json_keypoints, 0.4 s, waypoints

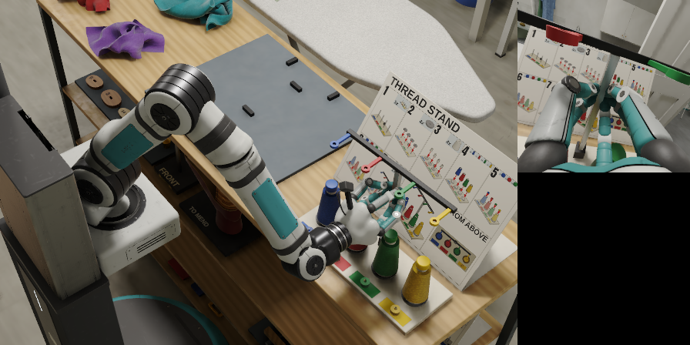R 512 -403 1036, 100 2 3, 4 -81 -59, 7, tips 0 -21 145, 11 -4 148, 8 4 146, -1 5 145, -13 -12 144. Base. Camera -345 -1069 2259, 41 54 -74, 80 -61 0
{"arm": {"points": [391.8, -405.9, 1031.9, 511.2, -392.1, 1044.0, 512.2, -414.1, 1028.1], "thumb": [0.0, -21.3, 144.6], "index": [10.7, -3.7, 147.6], "middle": [7.8, 4.2, 146.1], "ring": [-0.5, 4.6, 145.4], "little": [-12.9, -12.0, 143.8]}, "base": [0.0, 0.0, 0.000]}

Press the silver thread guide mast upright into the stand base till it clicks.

{"arm": {"points": [387.7, -403.9, 1010.9, 506.7, -374.4, 1032.0, 508.6, -427.1, 993.2], "thumb": [0.0, 12.6, 118.7], "index": [-36.9, 11.8, 89.8], "middle": [-22.5, -31.2, 91.8], "ring": [24.0, -32.7, 90.6], "little": [23.5, 13.0, 102.0]}, "base": [-0.1, 0.0, 0.000]}
